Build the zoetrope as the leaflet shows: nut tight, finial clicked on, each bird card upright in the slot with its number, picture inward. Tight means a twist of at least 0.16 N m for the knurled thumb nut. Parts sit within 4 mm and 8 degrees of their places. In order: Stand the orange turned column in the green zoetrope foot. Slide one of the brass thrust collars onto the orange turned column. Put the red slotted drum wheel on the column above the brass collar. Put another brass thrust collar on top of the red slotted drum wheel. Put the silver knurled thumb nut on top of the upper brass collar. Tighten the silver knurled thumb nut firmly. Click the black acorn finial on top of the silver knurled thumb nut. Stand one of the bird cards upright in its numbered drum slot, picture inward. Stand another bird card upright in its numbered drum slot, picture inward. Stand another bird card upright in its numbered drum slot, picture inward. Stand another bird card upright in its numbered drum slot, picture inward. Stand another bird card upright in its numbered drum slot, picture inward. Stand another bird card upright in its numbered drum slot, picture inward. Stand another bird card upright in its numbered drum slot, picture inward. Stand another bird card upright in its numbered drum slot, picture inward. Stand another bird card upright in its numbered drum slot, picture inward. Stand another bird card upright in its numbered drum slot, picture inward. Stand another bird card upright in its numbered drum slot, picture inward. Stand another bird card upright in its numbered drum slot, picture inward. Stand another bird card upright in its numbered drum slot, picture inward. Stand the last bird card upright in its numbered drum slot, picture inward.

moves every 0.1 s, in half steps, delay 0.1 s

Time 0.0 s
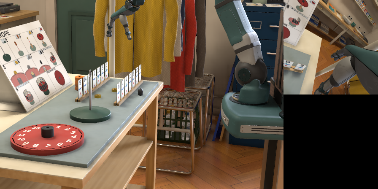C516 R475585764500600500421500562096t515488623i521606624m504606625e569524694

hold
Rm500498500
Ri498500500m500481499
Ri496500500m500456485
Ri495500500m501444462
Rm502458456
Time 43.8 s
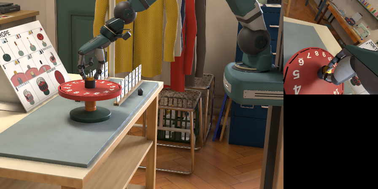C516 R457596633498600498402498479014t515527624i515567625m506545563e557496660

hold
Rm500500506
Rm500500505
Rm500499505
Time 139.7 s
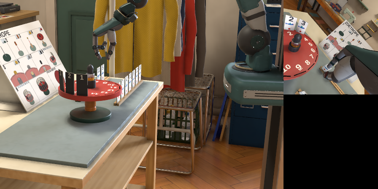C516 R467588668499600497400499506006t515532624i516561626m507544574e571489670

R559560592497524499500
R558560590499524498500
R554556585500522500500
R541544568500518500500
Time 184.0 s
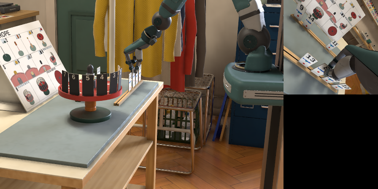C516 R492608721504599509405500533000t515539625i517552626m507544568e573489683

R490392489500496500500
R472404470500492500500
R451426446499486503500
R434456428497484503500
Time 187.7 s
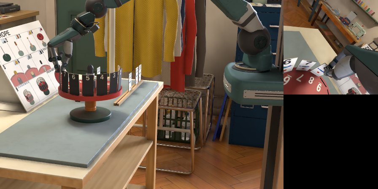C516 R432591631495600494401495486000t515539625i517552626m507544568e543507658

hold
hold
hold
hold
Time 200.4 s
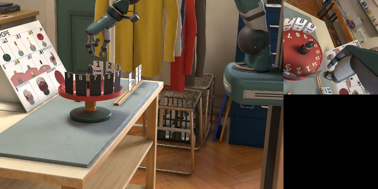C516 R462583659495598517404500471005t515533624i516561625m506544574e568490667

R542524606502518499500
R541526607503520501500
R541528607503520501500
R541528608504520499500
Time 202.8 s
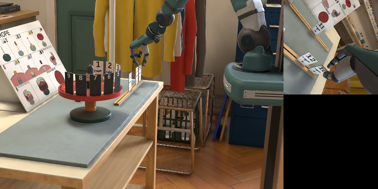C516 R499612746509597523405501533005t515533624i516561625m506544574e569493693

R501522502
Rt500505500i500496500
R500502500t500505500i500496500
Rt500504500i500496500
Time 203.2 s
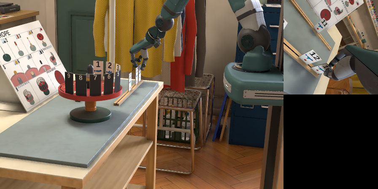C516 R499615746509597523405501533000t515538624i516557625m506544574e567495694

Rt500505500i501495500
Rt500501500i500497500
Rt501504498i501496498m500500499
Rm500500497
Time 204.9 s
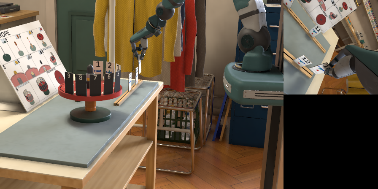C516 R498598745508597523405500532000t515541625i516555626m507544569e576489687

R468414458498490501500
R451438435498484501500
R439466418499480503500
R435488409497480503500
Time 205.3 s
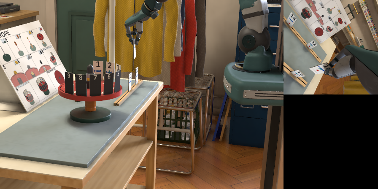C516 R491585736506597523403500524000t515541625i516555626m507544569e581487681

R432502405497480503500
R429504404497480503500
R429502402497480503500
R431502402497480503500
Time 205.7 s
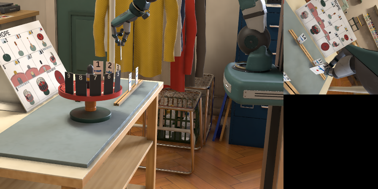C516 R477584718501597522401498510000t515541625i516555626m507544569e577488679

R431504402497480503500
R431504402496482501500
R431504402496482501500
R432504401497482503500
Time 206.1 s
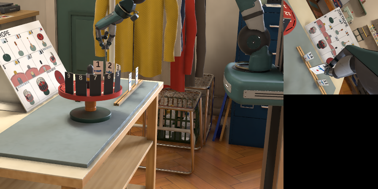C516 R463584699497598520400498496000t515541625i516555626m507544569e570490677

R432504401497484503500
R432502401497484503500
R431504402497486503500
R431504404494486502500
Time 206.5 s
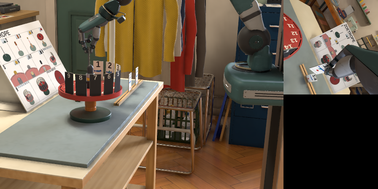C516 R449585680493598518401496484000t515541625i516555626m507544569e561494673

R431504404496488501500
R433502403497488503500
R435502402497488503500
R439502401497488503500
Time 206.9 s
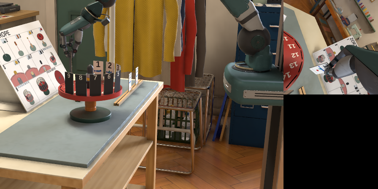C516 R435585661491599515403495476000t515541625i516555626m507544569e550500668

R446502396496488501500
R455502393496488501500
R473502391494488502500
R492502390495488504500
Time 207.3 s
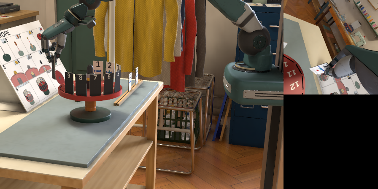C516 R424585640490599512406494468000t515541625i516555626m507544569e540509661

R524504406497488503500
R548510434496492501500
R553510470
R541508496
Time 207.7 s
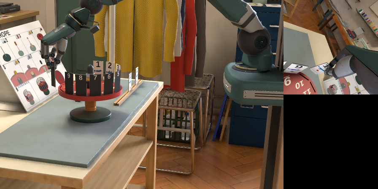C516 R431587623488599508408492461000t515541625i516555626m507544569e543507655

R521506505t502505499
hold
hold
R500500500
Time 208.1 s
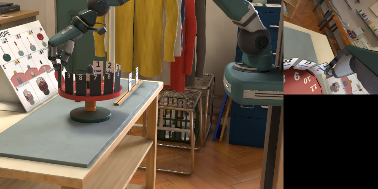C516 R433588624488599508408492461000t516541625i516555626m507544569e544506655

hold
R504504501502500495500
R505508502504498492500
R503510503504498492500
R501510504
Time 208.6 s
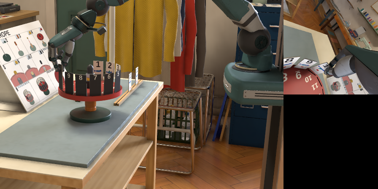C516 R434589624491599509408495461000t516541625i516555626m507544569e544506655

R501510502
R501510502
hold
hold
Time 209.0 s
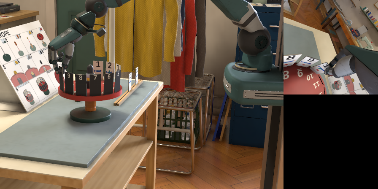C516 R434591625492599510408497460000t516541625i516555626m507544569e543507655

R500500500
hold
hold
R498504494499500498500
R498508488501500496500
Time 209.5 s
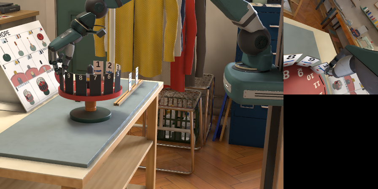C516 R434591625492599510408497460000t516541625i516555626m507544569e543507655

R501510480500500494500
R506506476498500494500t500505498
R511502477
R512500479497500499500t500504498i500496499
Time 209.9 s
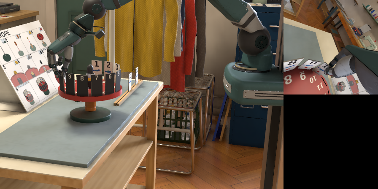C516 R435593621496600509408500460000t515541625i516555626m507544569e541509653

R508500487t501501500i500499500
R504498494t501499500i500501500
Rt501497501i500503500
Rt501495500i500505499
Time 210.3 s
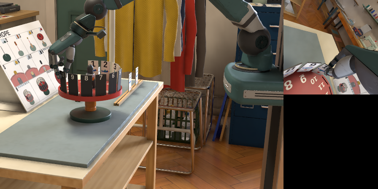C516 R436592618496600508408500460000t515540625i516556626m507544569e542508653

Rt500491500i499507500m500500502
Rt500494499i499504500m500499503
Rm499499504
hold
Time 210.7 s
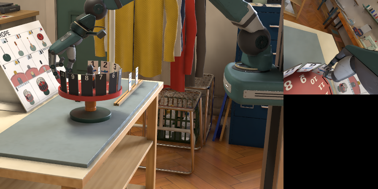C516 R436592618496600508408500460005t515533625i515561626m507543571e542508653

Rm500500502
R500496500
R500484500m500501501
R501466504
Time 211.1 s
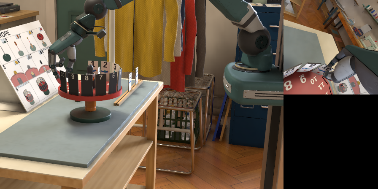C516 R436591618497600508408500460005t515533624i515561626m507543574e543508653

R504450524500504500500
R508446550500508500500
R512462581499514498500
R518486602499518498500
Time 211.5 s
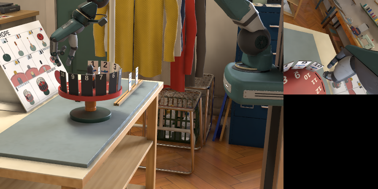C516 R438582628497600508406500465006t515533624i515561626m506544574e547503657

R519500612500520500500
R519502617500520500500
R517506617500520500500
R517514617499522498500
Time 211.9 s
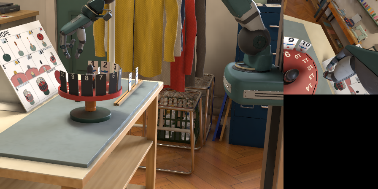C516 R442582647498600508403500477006t515533624i515561626m506544574e552499663

R519522617499522498500
R519528617500520500500
R518534615500520500500
R517536613500522500500
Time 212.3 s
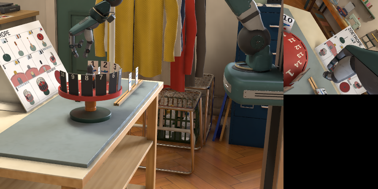C516 R446588673499600507400500494006t515533624i515561626m506544574e555497671

R518536615500522500500
R518536615500522500500
R518534615500520500500
R518536615500520500500
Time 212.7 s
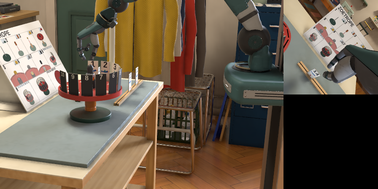C516 R449594693500600507400500508006t515533624i515561626m506544574e554498676

R520536614500522500500
R519536612500522500500
R518536610500520500500
R516532605500518500500
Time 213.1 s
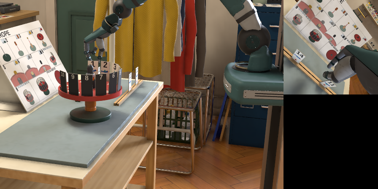C516 R453602715502600506403500524006t515533624i515561626m506544574e552500684

R515528582500514500500
R511522554500510500500
R506510528
hold
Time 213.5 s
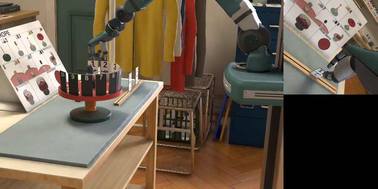C516 R456607729502600506405501533006t515533624i515561626m506544574e549504691

hold
hold
R500516500
R500530500
